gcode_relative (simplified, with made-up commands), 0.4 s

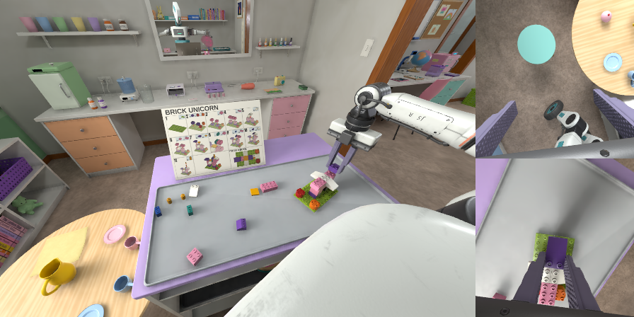R 269 -602 122, 0 0 -100, -100 2 0, 31. L 255 500 180, 0 0 -100, 84 -55 0, 128. Base. Head -37 40. Camera 138 -51 532, 61 -46 -65, -60 -80 0

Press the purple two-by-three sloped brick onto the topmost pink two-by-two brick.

T1 G91 G1 X0.4 Y0.1 Z-8.9 A0.0 B0.0 C0.0 S0.0
